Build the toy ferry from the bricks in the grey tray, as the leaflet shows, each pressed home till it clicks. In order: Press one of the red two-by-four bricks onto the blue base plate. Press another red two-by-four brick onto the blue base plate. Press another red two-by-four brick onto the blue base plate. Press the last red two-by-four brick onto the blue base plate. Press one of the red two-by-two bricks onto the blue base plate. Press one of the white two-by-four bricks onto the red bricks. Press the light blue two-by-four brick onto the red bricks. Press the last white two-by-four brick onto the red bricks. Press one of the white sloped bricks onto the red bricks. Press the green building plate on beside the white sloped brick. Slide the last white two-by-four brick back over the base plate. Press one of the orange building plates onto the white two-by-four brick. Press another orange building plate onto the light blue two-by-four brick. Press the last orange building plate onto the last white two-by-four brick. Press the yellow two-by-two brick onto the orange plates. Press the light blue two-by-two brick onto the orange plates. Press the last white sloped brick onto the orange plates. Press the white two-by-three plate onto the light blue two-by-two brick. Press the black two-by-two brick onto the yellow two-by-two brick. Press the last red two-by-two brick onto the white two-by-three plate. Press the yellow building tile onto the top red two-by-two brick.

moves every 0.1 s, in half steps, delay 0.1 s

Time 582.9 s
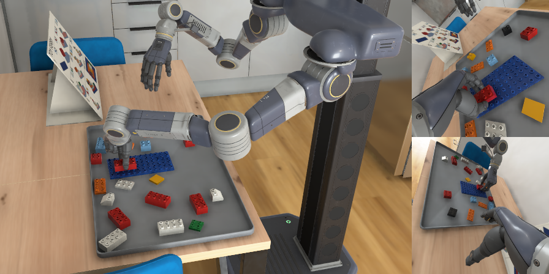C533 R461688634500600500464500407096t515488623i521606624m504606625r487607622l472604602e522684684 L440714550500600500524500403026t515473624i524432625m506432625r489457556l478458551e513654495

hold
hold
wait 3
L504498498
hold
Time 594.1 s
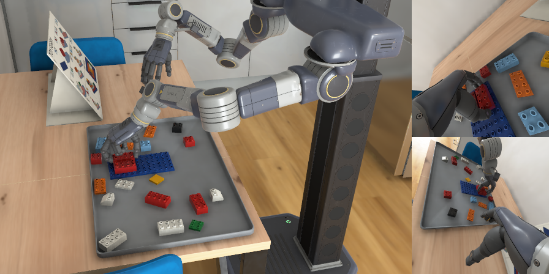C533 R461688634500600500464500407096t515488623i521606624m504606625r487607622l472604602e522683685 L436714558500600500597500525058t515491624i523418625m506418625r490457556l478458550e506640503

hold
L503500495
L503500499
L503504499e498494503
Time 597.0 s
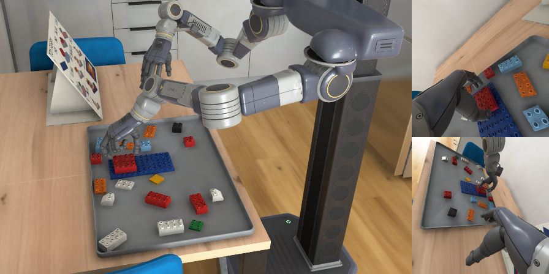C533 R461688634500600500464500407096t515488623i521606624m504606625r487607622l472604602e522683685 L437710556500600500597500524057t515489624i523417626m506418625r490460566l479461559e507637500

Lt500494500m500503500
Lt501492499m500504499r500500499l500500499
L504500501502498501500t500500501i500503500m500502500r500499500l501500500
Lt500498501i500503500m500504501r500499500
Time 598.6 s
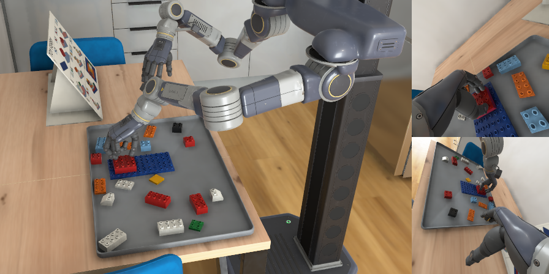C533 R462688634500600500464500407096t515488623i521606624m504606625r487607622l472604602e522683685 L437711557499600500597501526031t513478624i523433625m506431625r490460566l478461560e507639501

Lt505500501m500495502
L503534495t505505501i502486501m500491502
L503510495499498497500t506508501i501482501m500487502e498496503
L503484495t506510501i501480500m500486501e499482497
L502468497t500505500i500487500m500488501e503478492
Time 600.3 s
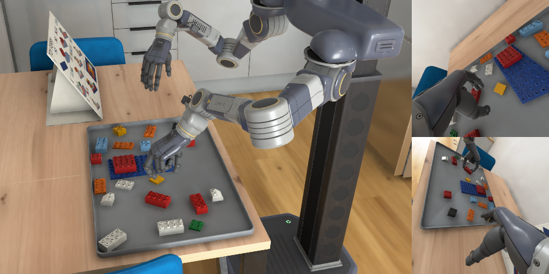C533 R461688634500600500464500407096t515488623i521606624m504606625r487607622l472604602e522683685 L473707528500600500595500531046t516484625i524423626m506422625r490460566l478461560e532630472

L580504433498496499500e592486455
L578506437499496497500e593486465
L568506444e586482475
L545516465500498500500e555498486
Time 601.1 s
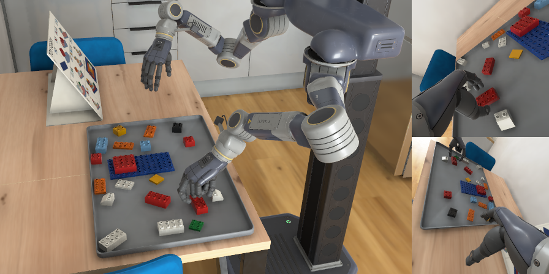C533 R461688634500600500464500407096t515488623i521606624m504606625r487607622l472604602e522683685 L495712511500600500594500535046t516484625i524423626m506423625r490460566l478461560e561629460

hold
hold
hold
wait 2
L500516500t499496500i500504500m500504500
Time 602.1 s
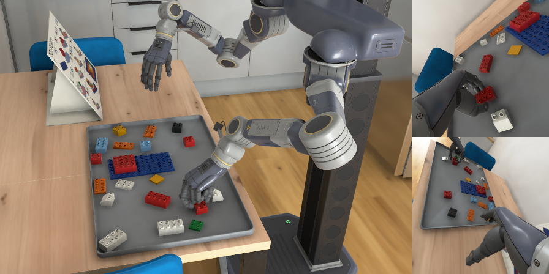C533 R461688634500600500464500407096t515488623i521606624m504606625r487607622l472604602e522683685 L494717510500600500594500535029t515476625i524432626m507432626r490460566l478461560e560633460

Lt503472490i498513496m499512495r500500497
Lt504465486i498518494m499517493l501500497
Li498518494m499517493r500500497
Lt504466486i498519493m499518492r500500497l501499498
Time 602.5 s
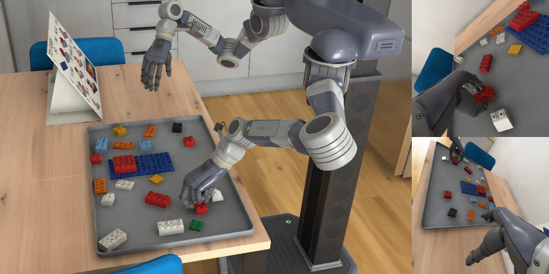C533 R461688634500600500464500407096t515488623i521606624m504606625r487607622l472604602e522683685 L495717510500600500594500535026t515473624i524432625m506432625r490460563l479460557e560634460

L502498501i498519494m499518493l501500498
Lt503467487m499517493r500500497l500500498
Lt503469488i498517495m500516494l500500498
Lt503470489i497516495m500515494r500499497l500500498
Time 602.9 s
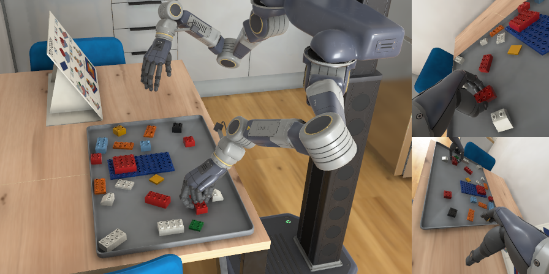C533 R461688634500600500464500407096t515488623i521606624m504606625r487607622l472604602e522683685 L495717511500600500594500535025t515473624i524433625m506432625r490460560l479460555e560634460

L500498500t503472490i498515496m499514495l500499498
Lt503474491i498514496m499513495r500499498l500499498
Lt503475491i498513496l500499498
Lt503476492m499512495r499499498
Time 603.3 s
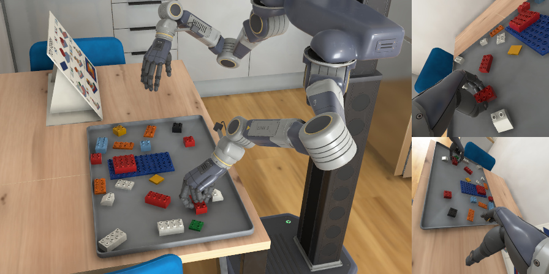C533 R461688634500600500464500407096t515488623i521606624m504606625r487607622l472604602e522683685 L494717511500600500594500535026t515473624i524433625m507432625r490459558l478459552e560633460

Ll500499499
Lr499499499e506510499
Lt503475491i499514496r500498499e527542496
Le542570499
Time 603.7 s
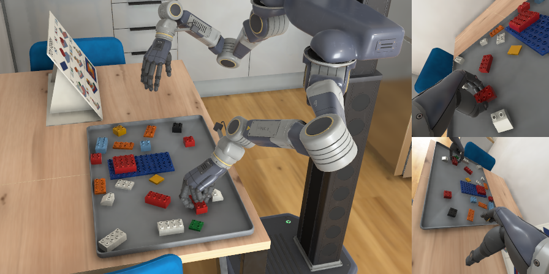C533 R461688634500600500464500407096t515488623i521606624m504606625r487607622l472604602e522683685 L494717511500600500594500535026t515473624i523433625m506432625r490458556l478458551e561634460

Lt503473491m500513495e543576504
Le541576510
L502500501t503472490i498515496e541576515
Le539576521
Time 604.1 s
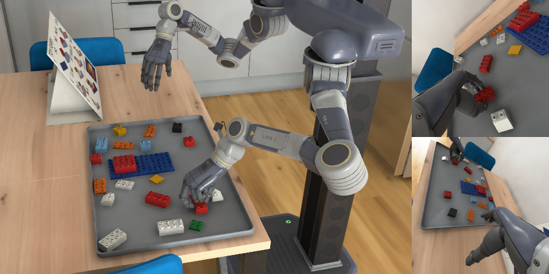C533 R461688634500600500464500407096t515488623i521606624m504606625r487607622l472604602e522683685 L494717511500600500594500535026t515473624i524433625m506432625r490457556l478458551e570650461

Le536574526
Le534574532
Lt503473490e532574538
Le528572545
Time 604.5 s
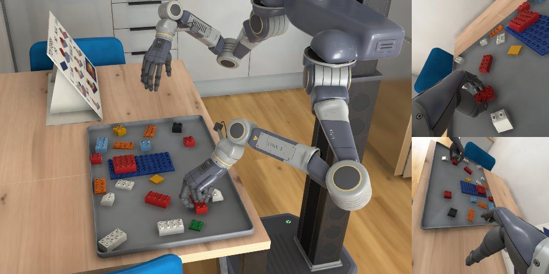C533 R461688634500600500464500407096t515488623i521606624m504606625r487607622l472604602e522683685 L494717511500600500594500535026t515473624i524433626m507432625r490457555l478458551e578667467

Lt503474491i498514495e525568550
Le521566555
Le519564558
Le516560563
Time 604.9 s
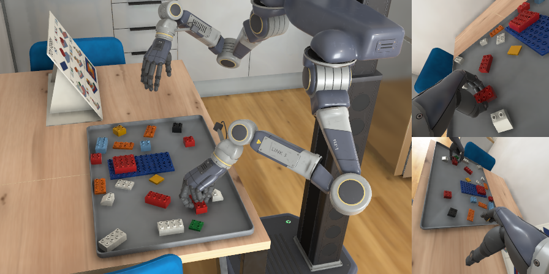C533 R461688634500600500464500407096t515488623i521606624m504606625r487607622l472604602e522683685 L494717511500600500594500535026t515473624i524433625m507433625r490457555l478458551e584682478

L498488506500502500500t503472490i498515496e499540545
L494476513m499514495
L482478524500512500500
L470488538500524500500
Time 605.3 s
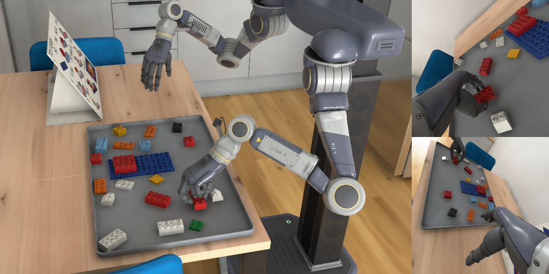C533 R461688634500600500464500407096t515488623i521606624m504606625r487607622l472604602e522683685 L493714513500600500594500533026t515473624i524433625m506432625r490457555l478458551e584691487

L468494541499530502500m499513495
L473496537499534502500t502473491
L477496535500536500500
L476496532502536501500
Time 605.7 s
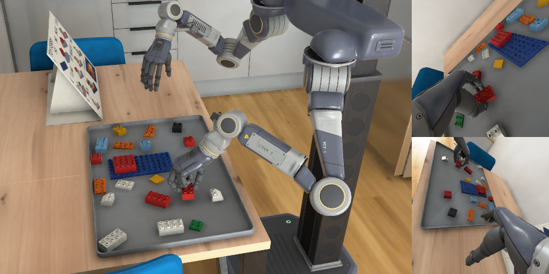C533 R461688634500600500464500407096t515488623i521606624m504606625r487607622l472604602e522683685 L486712521500600499600500509026t515473624i523433625m506432625r490457556l478458551e575689484

L476498532502534501500
L476498532500534500500t503474491i499514495m500512495
L476496532500536500500
L476496532502536501500i498513496e461476483
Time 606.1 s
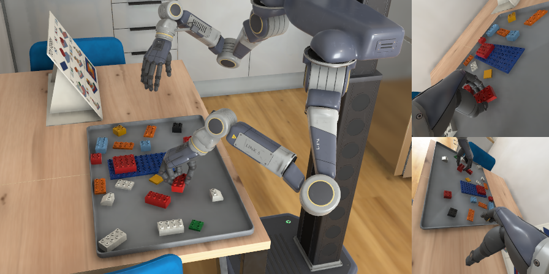C533 R461688634500600500464500407096t515488623i521606624m504606625r487607622l472604602e522683685 L480712529501600500598499481026t514474624i524433625m506433625r490457555l478458551e567685480

L476496532502534501500t503473491i498513496m500513495e459474485
L476498532499534502500t503472491i498514496
L476496532499534502500
L478496533502534501500
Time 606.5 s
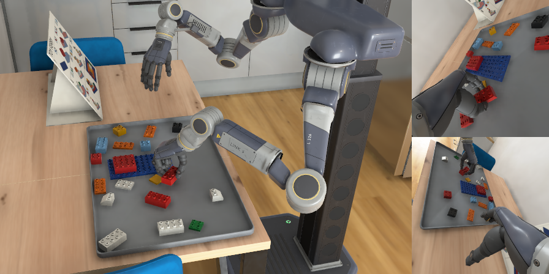C533 R461688634500600500464500407096t515488623i521606624m504606625r487607622l472604602e522683685 L474712536500600499590499456026t514474624i524433625m507433625r490457555l478458551e558680477

L476496532502536501500
L476498532500536500500
L476498532500534500500t503473491
L476496532502534501500
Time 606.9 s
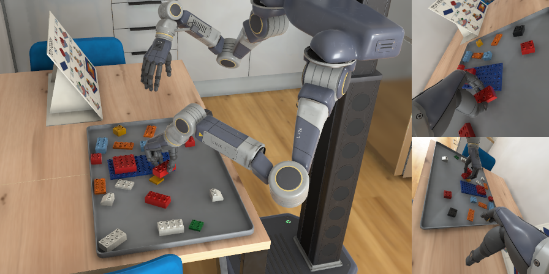C533 R461688634500600500464500407096t515488623i521606624m504606625r487607622l472604602e522683685 L468711543500600499574499433026t514474624i524433625m507433625r490457555l478458551e548676478

L476496532502534501500
L476496532500534500500e450478517
L477496531500536500500e448476521
L477498531500536500500t504474491i498513496m499512495
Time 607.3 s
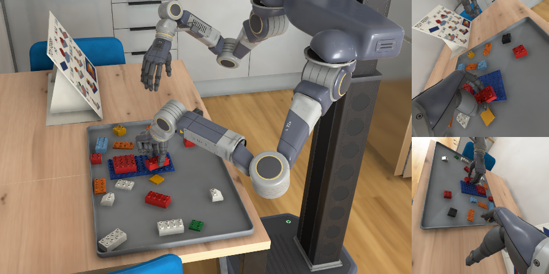C533 R461688634500600500464500407096t515488623i521606624m504606625r487607622l472604602e522683685 L462710551500600500554500416026t514474624i524433625m507433625r490457555l478458551e537671481

L473496537502534501500
L468494544501532503500
L474506536499522502500
L485520523500510500500t503472491i498514496
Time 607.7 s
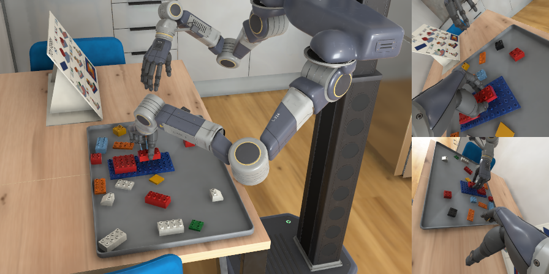C533 R461688634500600500464500407096t515488623i521606624m504606625r487607622l472604602e522683685 L456710559500600500531500405026t515474624i523433625m507433625r490457555l478458551e525667488

L493522510502504501500
L499516502
hold
hold
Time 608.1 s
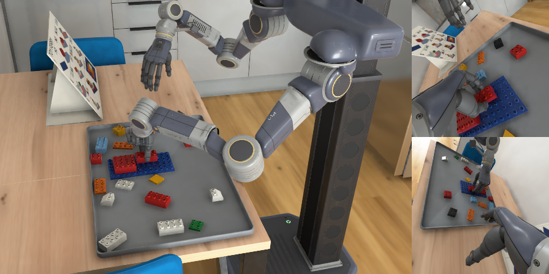C533 R461688634500600500464500407096t515488623i521606624m504606625r487607622l472604602e522683685 L454714561500600500528500404026t515474624i523433625m506433625r490457555l478458551e522668493

L503500499t503473491i499514496
hold
hold
L498498496500502500500
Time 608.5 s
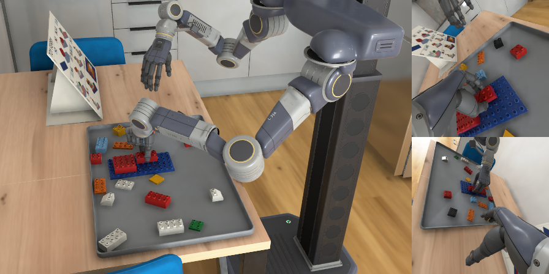C533 R461688634500600500464500407096t515488623i521606624m504606625r487607622l472604602e522683685 L454714561500600500528500404026t515474624i524433625m507433625r490457555l478458551e522669493

L493498496
L495498497500502500500t503474491m499512496
hold
L503500499
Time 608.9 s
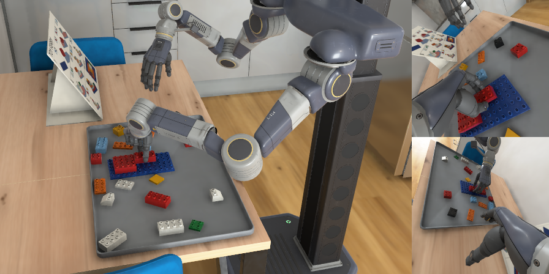C533 R461688634500600500464500407096t515488623i521606624m504606625r487607622l472604602e522683685 L453714561500600500526500404026t515474624i524433625m506433625r490457555l478458551e521668493

L503504499
L503510499
L503518499
L503526499e501504503
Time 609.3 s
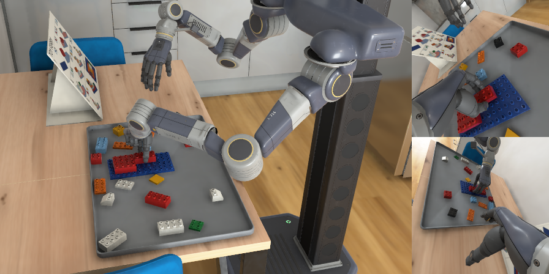C533 R461688634500600500464500407096t515488623i521606624m504606625r487607622l472604602e522683685 L453715561499600500526501404026t515474624i524433625m506433625r490457555l478458551e521668494

L504534498
Lt503470489m500513495
L504528498t504468488i498515496m500514495
Lt504467487i498516495
Lt504466487
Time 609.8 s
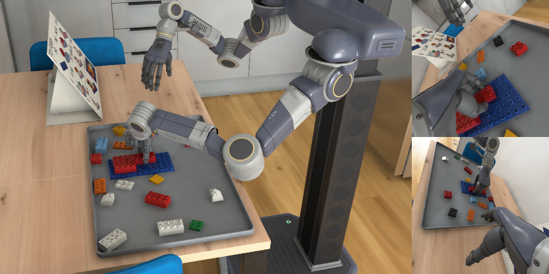C533 R461688634500600500464500407096t515488623i521606624m504606625r487607622l472604602e522683685 L453716561499600501527501404025t515474624i524434625m507433624r490457555l478458551e521668494

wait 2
L504512498t502482495i499508498m499507498
L504500498t500500499i500501500m500501500
L504498498t500502500i500499500m500499500
L504498498t500503500i500497500m500498500
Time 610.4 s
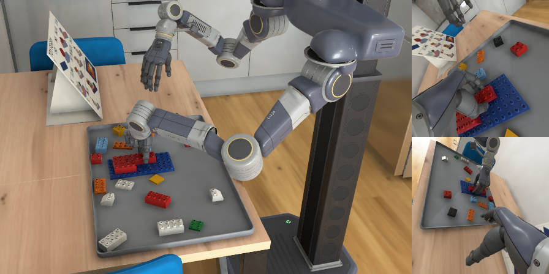C533 R461688634501600500464500407096t515488623i521606624m504606625r487607622l472604602e522683685 L453716561500600500526500403028t515476624i524433625m507433625r490457555l478458551e521668494

L504486498t500503500i500496500m500496500
L503474499t500504500i500495500m500495500r500501502l500501501
L503472499t500503500r500504503l501502505
L503478499r500501505l500501503
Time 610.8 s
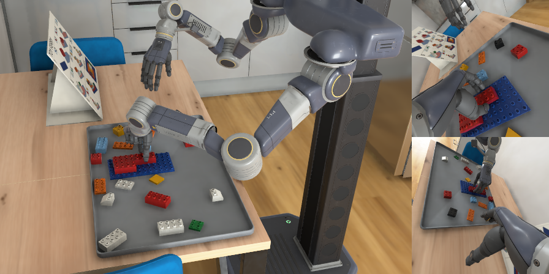C533 R461688634500600500464500407096t515488623i521606624m504606625r487607622l472604602e522683685 L453712561500600500526500404036t515480624i524428625m507428625r490457556l478459552e521667493

L503488499r500501504l501501506
Lr500500507l501501504
L503498499r500501505
Li499499500r500501504l500501502
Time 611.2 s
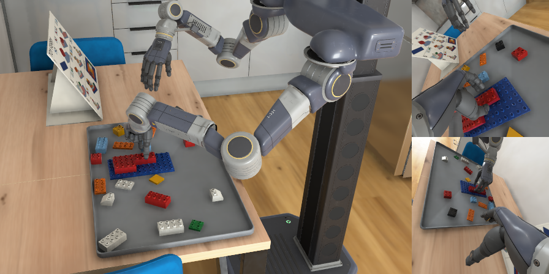C533 R461688634500600500464500407096t515488623i521606624m504606625r487607622l472604602e522683685 L453710561500600500526500404039t515480624i524427625m507427625r490460563l479461558e521666493

Lm499499501r500500501l500500501
Lt500503501i499495501m499503499
Lt500513502i497485502m498516488
Lt500523501i496475501m499529467
Lt500526499i494477499m500525458r500500501
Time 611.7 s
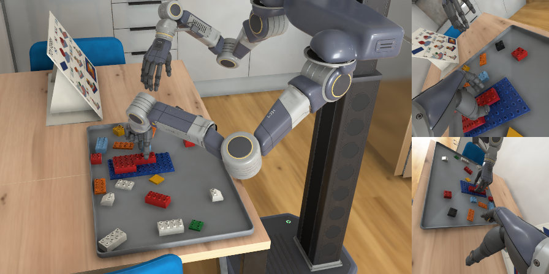C533 R461688634500600500464500407096t515488623i521606624m504606625r487607622l472604602e522683685 L453710561500600500526500404043t515484625i523421626m506432622r490460565l479461559e521666493

Lt500520497i494483496m501513464
Lm501503484
Lm501502493
Lm500500496
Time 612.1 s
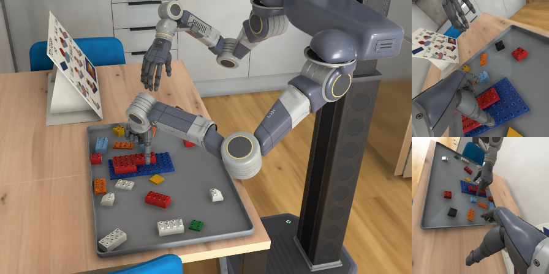C533 R461688634500600500464500407096t515488623i521606624m504606625r487607622l472604602e522683685 L453710561500600500526500404070t515511623i516396624m506456578r490460566l479461559e521666493

hold
hold
L504486491t500487501i499515502
L507478478500496500500t501484500i500518497
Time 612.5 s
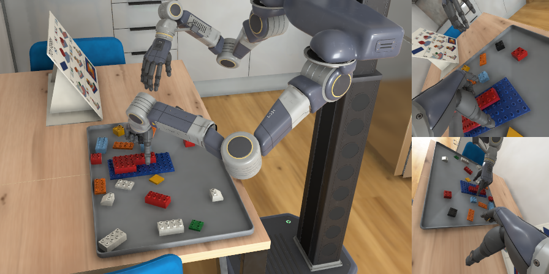C533 R461688634500600500464500407096t515488623i521606624m504606625r487607622l472604602e522683685 L453710561500600500526500404072t515512623i515394623m506456574r490460566l479461559e521666493

L512486460500484500500t500485498i500516495e523496469
L517498446500474500500t500489492i501513485e539506459
L518506440500468500500t500488485i501512486e548514460
L516508443500466500500t501490485i501511489e549514466
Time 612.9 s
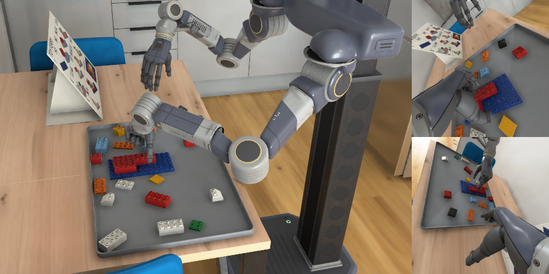C533 R461688634500600500464500407096t515488623i521606624m504606625r487607622l472604602e522683685 L455708553500600500537500407043t515494621i515415618m506456574r490460566l479461559e526666486

L517506446500466500500t501489490i501510496
L517506446500466500500t501489495i501509499
L517506446500466500500t501490499i501505500
L517506446500466500500t501491499i501505500
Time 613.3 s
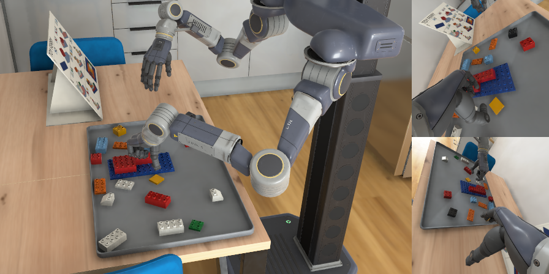C533 R461688634500600500464500407096t515488623i521606624m504606625r487607622l472604602e522683685 L458709541500600500560500420022t516480607i517430608m506456574r490460566l479461559e538670479

L517506446500466500500t500500499i501504498m500500499r500500499e545508479
L515506448500466500500t500504500i500503500m501500500r499500500
L515506448500464500500t500501500r499500500
L517506446500466500500t500498500m500500501r500500501
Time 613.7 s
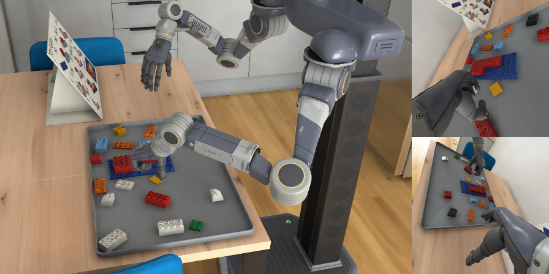C533 R461688634500600500464500407096t515488623i521606624m504606625r487607622l472604602e522683685 L462711529500600500579501439015t517475606i518435607m506456574r490460566l479461559e549672475

L517508442498468499500t500496500
L517510442498472499500t500498499i500503499r501500500
L514518461500484500500t501492497i502509496m500500497r500500497l500500498
L507524483500494500500t500499500i500502500m500500499r500500499l501500500e516506501
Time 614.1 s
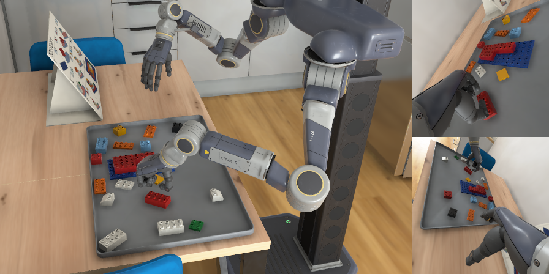C533 R461688634500600500464500407096t515488623i521606624m504606625r487607622l472604602e522683685 L465713516500600500592500460013t517473606i517435608m506457574r490460566l479461559e559676474

L502516494t500499501i499497501m500500501l500500501
L501504498t500502502m500500502r500500501
Lr500500501l500500501
Li500499500
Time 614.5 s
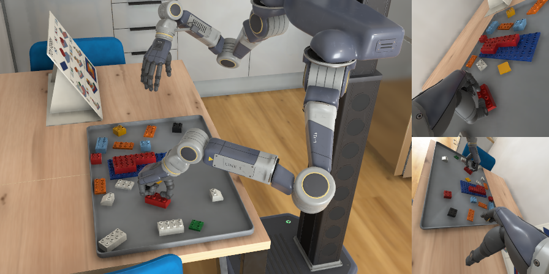C533 R461688634500600500464500407096t515488623i521606624m504606625r487607622l472604602e522683685 L466716514500600500593500463010t517471606i518436607m506457574r490460565l479461559e561677474

hold
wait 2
L503504499
L503508499
L502508501
